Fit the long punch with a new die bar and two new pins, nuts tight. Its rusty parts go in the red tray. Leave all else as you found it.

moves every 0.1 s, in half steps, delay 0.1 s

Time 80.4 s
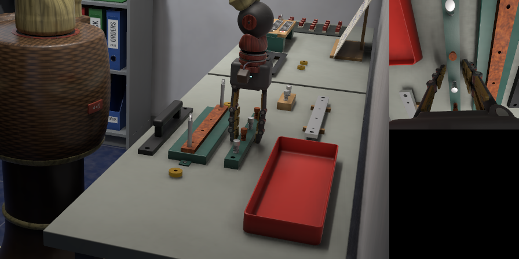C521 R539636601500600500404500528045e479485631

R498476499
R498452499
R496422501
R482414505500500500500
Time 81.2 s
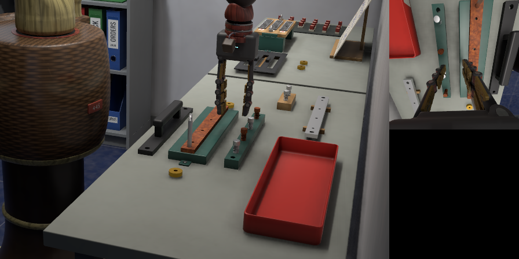C521 R528620604500600500404500528045e468471635

R429538518
R459548510500500500474
R482540503
R493526502
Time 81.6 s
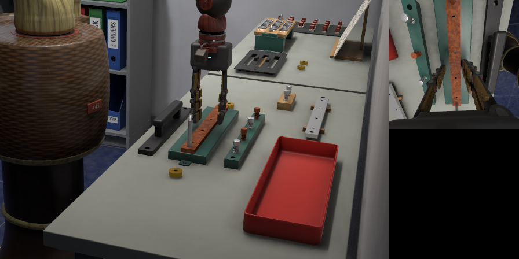C521 R515629608501600500404501528045e464470635

R498508499
R496500501
R496496501500500500500
hold
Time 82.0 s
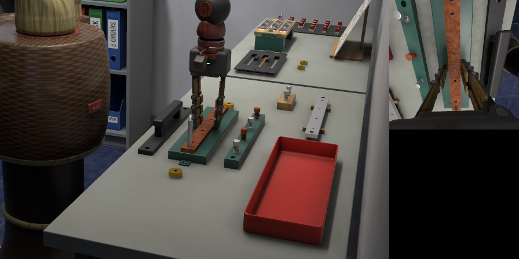C521 R515632608500600500404500528032e466472634

hold
hold
hold
R498480499
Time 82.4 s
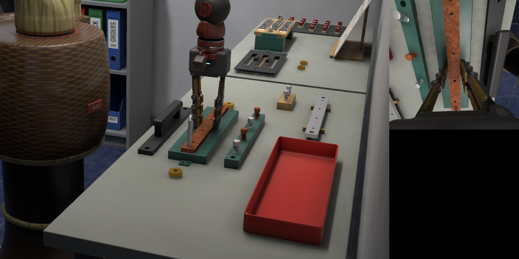C521 R515632608500600500404500529031e466473635

R498462499
R501434498
R498412499
R498400499
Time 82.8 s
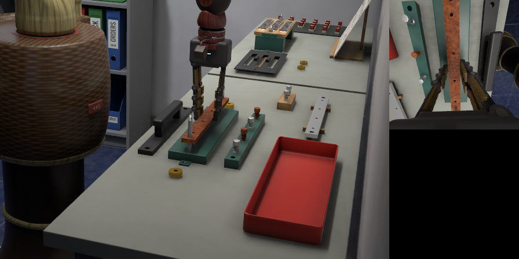C521 R515623608500600500404500528031e462469636

R499404496
R515422471
R534444444
R548478421
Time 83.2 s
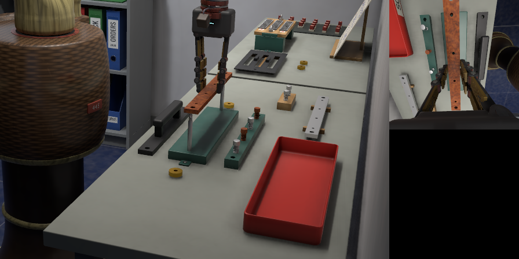C521 R517606605500600500404500528031e454460640

R553504410
R554516408
R556516409
R553516410
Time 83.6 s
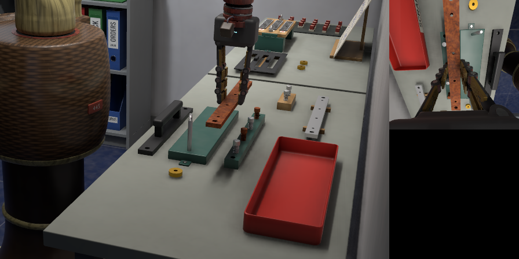C521 R529609586499600501404499528031e462467630

R553514410
R556514409
R556516409
R554518408
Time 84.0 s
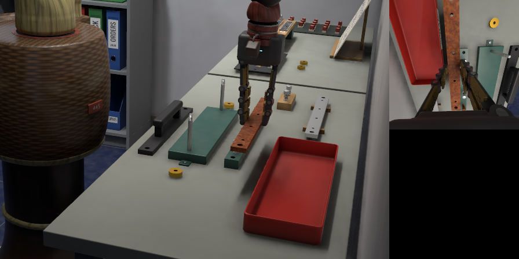C521 R541614566499600501404499528031e471480619

R555516410497502497500
R555514412
R550514419
R538518440
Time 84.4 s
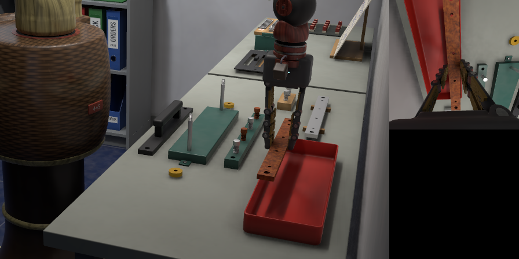C521 R553619547500600501404499529031e478498608

R522518463
R509506484498500499500
hold
R499488504
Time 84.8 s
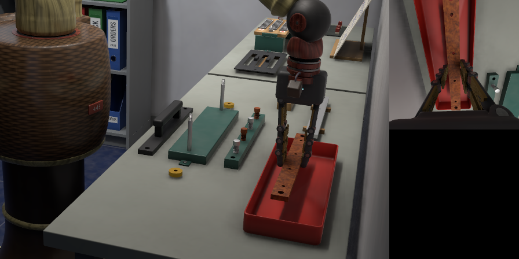C521 R557624540500600500404500529031e482511602

hold
hold
hold
R499492502
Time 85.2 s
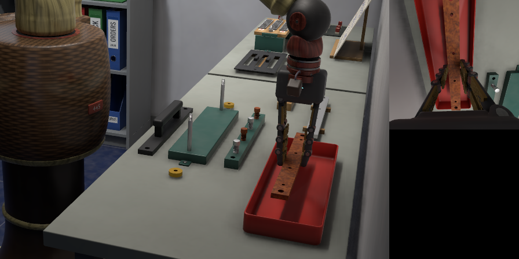C521 R557623540500600500404500529031e482511602

R501490504
hold
hold
hold
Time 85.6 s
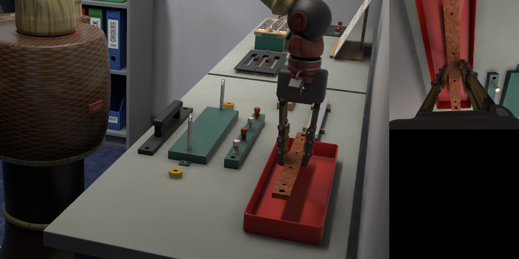C521 R558623540500600500404500529031e482511602

R494510505
R494530506500498500500
R494546506
R497544503
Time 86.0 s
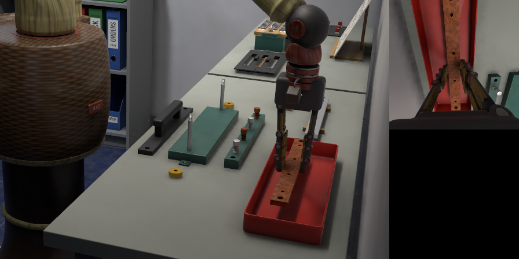C521 R557629541500600500404500528031e482513602

R497530503
R497518503499500497514
R497504503
R497496503500500500500
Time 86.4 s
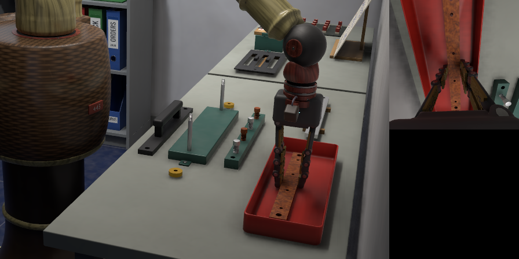C521 R557636541500600500404500528031e483517601

hold
hold
hold
hold
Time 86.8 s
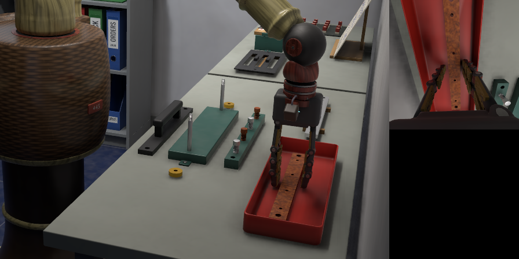C521 R557636541500600500404500528045e484518601

hold
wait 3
R495496503
hold
hold
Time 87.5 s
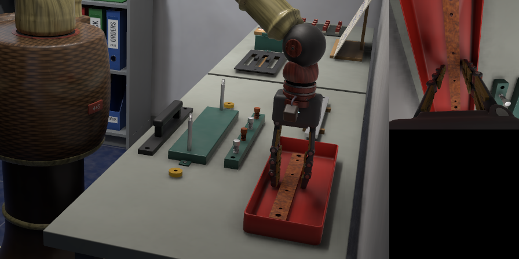C521 R557636541500600500404500528045e484518601

hold
R499474502
R499452504
R503426511
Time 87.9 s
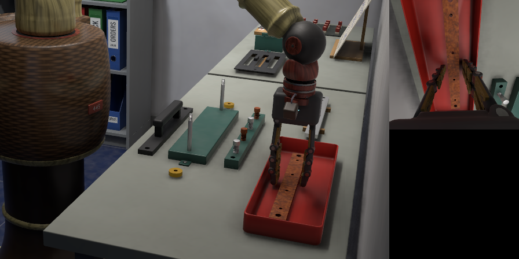C521 R557633541500600500404500528045e483517601

R504422528
R517440558
R527472588
R533492603
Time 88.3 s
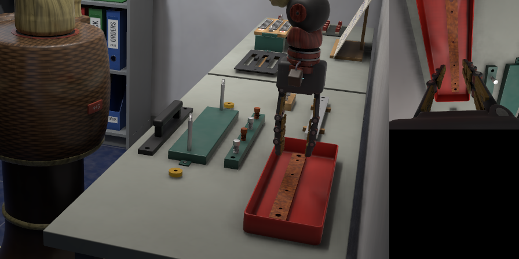C521 R559620549500600500404500528045e482506606

R533494603
R532494600
R530494599
R530496599
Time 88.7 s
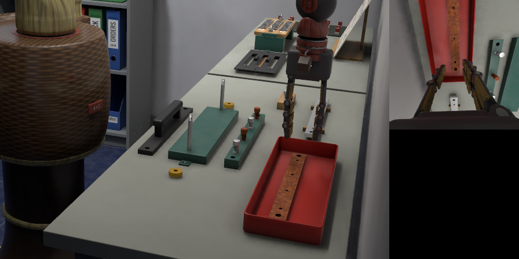C521 R567620571500600499404500528045e486499617

R532494600
R530496599
R530494598
R530494598
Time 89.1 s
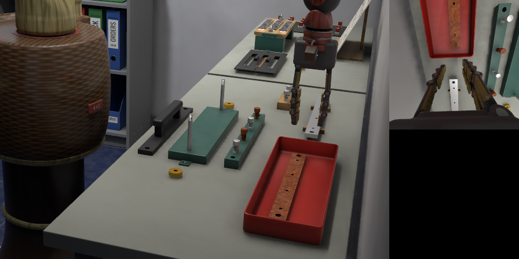C521 R574620592500600499404500528045e490496628

R530494599
R530494599
R532494598
R532494598
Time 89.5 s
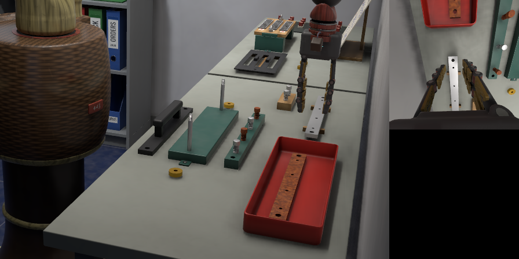C521 R581619614500600499404500528045e493495639

R530494598
R529494595
R525496587
R518506564
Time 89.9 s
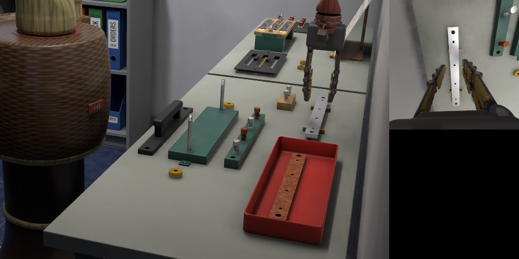C521 R588619634500600499404500528045e497496650

R510514541
R503510518
R499500504
hold
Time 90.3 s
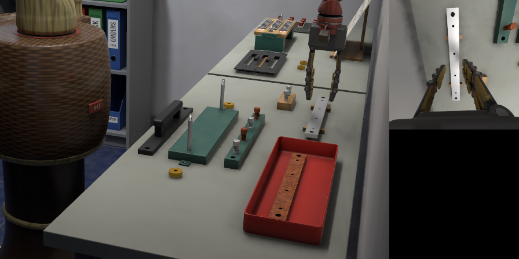C521 R590621642500600499404500528045e499498655

hold
hold
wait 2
R497496497
hold
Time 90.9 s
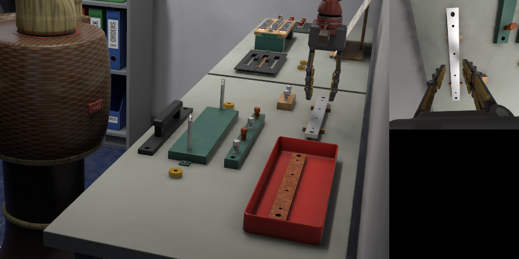C521 R590621642500600500404500528045e499498655

hold
hold
R498510512
R501528523
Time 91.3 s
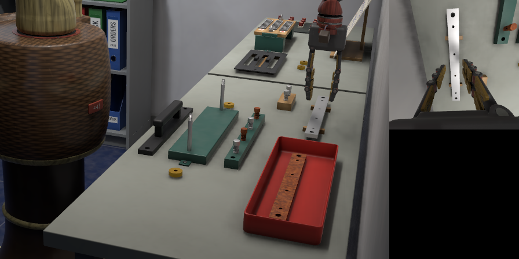C521 R590621642500600500404500528045e499498655

R500546519
R500552506501500498474
R497542497
R495524496
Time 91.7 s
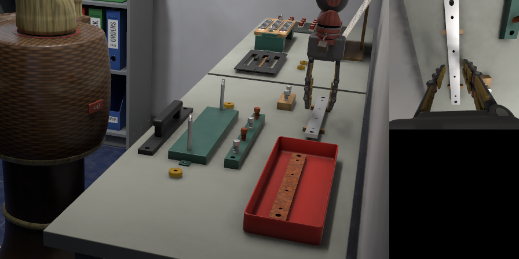C521 R591630645500600500404500528045e502504656

R498506499
hold
hold
hold
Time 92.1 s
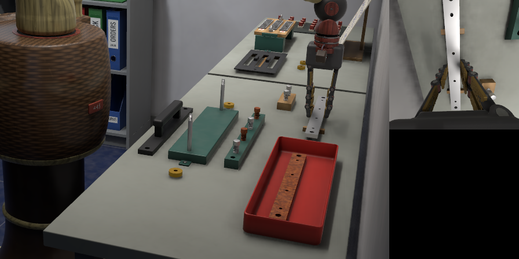C521 R591634645500600500404500528032e503506656

R496476499
R489456496
R469438484
R442432471
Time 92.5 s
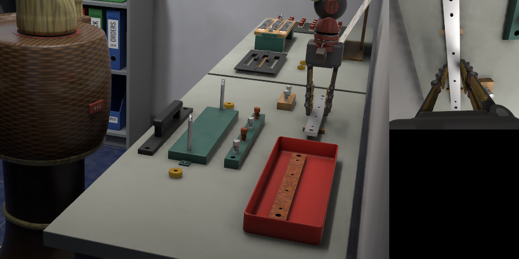C521 R590632645500600500404500528031e501503656

R420444462
R413456458
R409468455
R411468455
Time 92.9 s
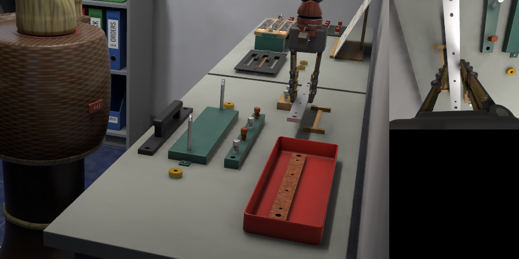C521 R575622638501600500404501528031e491488653

R411468457
R411466457
R409466457
R409466457
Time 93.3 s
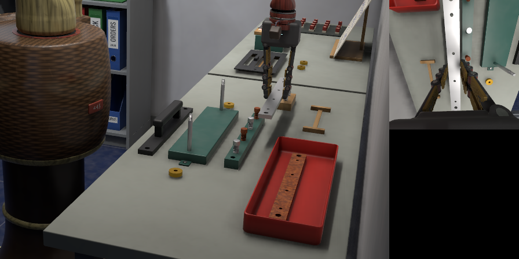C521 R557616628501600500404501528031e479476649

R409468457
R411468457
R411468455
R411468455
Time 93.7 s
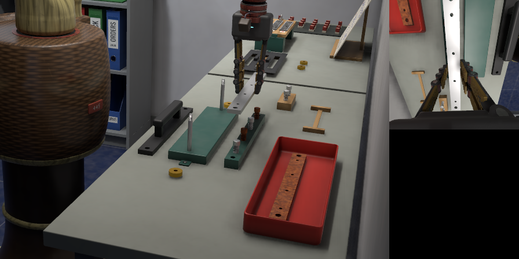C521 R538611619501600500404501528031e466466645

R413470458
R420472460
R438486470
R460498479
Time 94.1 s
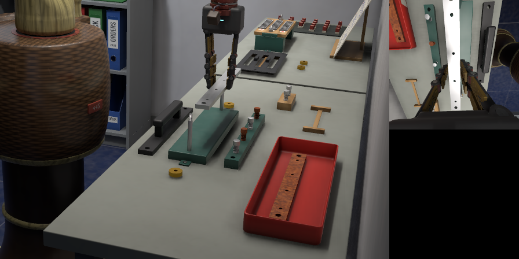C521 R520606611501600500404501528031e454459643

R482502490
R495496496
Re515498492
hold
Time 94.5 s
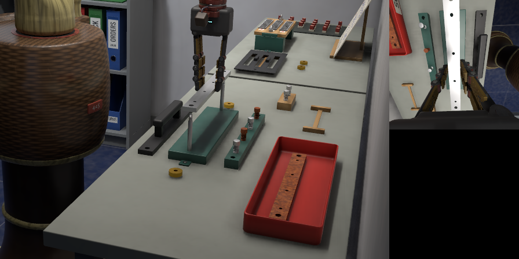C521 R515607608500600500404500528031e452459642

hold
R496502499
R496514499
R496520499
